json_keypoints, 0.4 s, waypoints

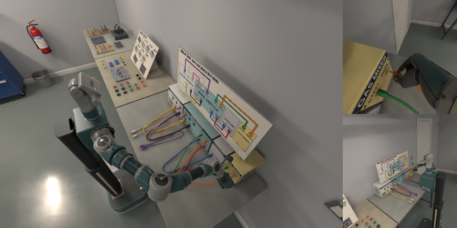R 639 -560 976, 54 14 -83, 0 -99 -17, 3, tips 18 35 124, 16 59 126, 7 45 62, -10 44 55, -22 42 50. Base. Camera 158 -684 1979, 31 57 -76, 88 -48 1
{"arm": {"points": [573.6, -577.2, 1075.4, 638.7, -549.1, 977.9, 638.6, -571.3, 974.0], "thumb": [18.2, 34.7, 124.2], "index": [15.6, 59.2, 125.6], "middle": [6.9, 45.2, 62.0], "ring": [-10.3, 43.7, 55.2], "little": [-22.3, 42.2, 50.1]}, "base": [0.0, 0.0, 0.000]}

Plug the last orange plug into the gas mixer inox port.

{"arm": {"points": [583.1, -581.2, 1078.2, 641.8, -549.3, 978.0, 643.1, -569.0, 974.5], "thumb": [17.7, 52.7, 117.8], "index": [18.6, 41.1, 118.5], "middle": [6.9, 44.8, 62.6], "ring": [-10.8, 43.8, 55.7], "little": [-21.6, 42.4, 50.0]}, "base": [0.1, 0.0, 0.000]}
